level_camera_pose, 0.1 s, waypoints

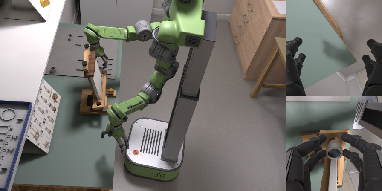R -135 1392 1418, 19 98 -11, 98 -19 3, 27, tips 18 -22 147, 18 21 147, -18 23 147, -18 -24 147. L -10 1430 899, 0 100 0, 79 0 -62, 124, tips 19 71 146, 18 -70 147, -18 -70 147, -18 70 147. Base. Camera 1579, 7 76 65, 100 -10 0
R466848605519598489598481503027t500500500i500500500m500500500r500500500 L498858475500600500579500438124t500500500i500500500m500500500r500500500 B500500500

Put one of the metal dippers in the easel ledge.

R466848605519598490598482503028t500500501m500480493r500522492 L497857475500600500579500438124t500499501r500501500
